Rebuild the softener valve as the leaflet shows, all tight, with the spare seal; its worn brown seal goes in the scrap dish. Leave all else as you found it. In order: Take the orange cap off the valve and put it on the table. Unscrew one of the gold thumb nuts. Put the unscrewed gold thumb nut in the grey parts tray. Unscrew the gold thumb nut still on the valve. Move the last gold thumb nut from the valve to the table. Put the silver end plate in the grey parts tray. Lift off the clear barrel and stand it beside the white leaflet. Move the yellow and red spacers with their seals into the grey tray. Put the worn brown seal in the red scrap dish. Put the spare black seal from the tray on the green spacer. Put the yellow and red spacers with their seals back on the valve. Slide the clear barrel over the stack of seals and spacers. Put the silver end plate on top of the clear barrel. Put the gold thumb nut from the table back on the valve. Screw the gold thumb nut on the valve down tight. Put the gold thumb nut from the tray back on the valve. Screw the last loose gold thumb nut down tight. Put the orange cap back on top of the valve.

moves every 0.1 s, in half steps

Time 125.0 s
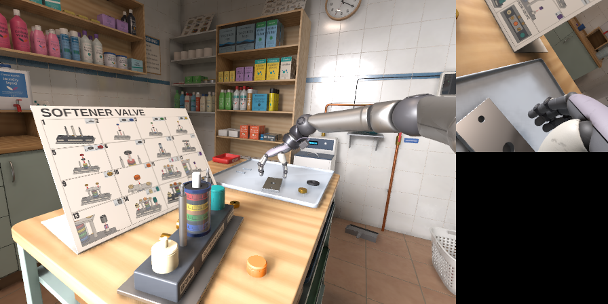C511 R541555436500600500405500531067t512499604i518579606m503579606r489580602e603502369

R469402445
R455400420
R443398401
R434398387
R430398384
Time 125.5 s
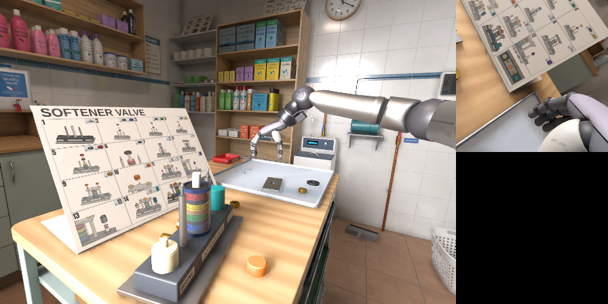C511 R530534419500600501405500531067t512499604i518579606m503579606r489580602e609504367

R429398380
R429402380
R429414380e478460506
R429430380
R429456378
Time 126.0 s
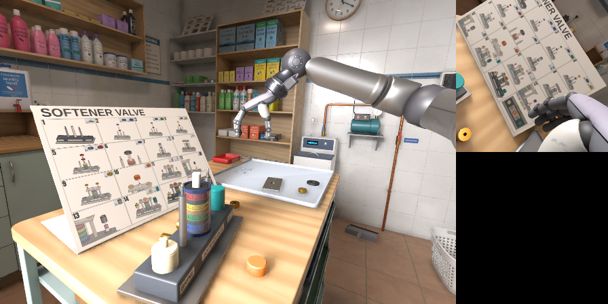C511 R516517394500600501405500531067t512499604i518579606m503579606r489580602e606498368

R429476380
R429492378
R429498380
R429500380
R429500380
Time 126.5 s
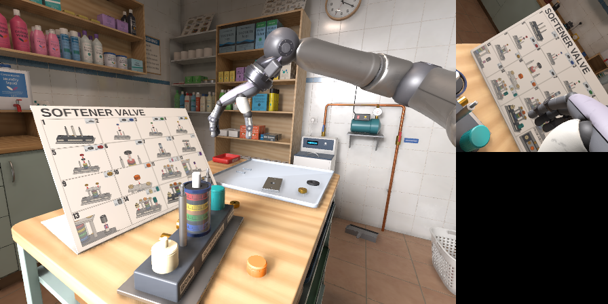C511 R501515370500600501405500531067t512499604i518579606m503579606r489580602e598487368

R431500382
R434504385e429442488
R441520401
R453538420498498500500
R467546445
